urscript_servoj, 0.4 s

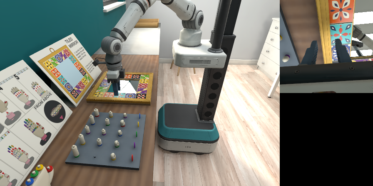R joints -53 58 71 0 52 52, 465 533 72, -1 0 -100, 0 -100 0, 36. Torso joints 505. Base. Camera 262 1230 502, 11 -84 -53, -99 -11 -3
servoj([-0.9190, 1.0072, 1.2375, 0.0051, 0.9046, 0.9147])
rq_move(171)
set_torso([0.505])
set_base([0.000, 0.000, 0.0000])

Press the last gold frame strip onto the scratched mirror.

servoj([-0.9192, 0.8134, 1.4308, 0.0051, 0.9086, 0.9149])
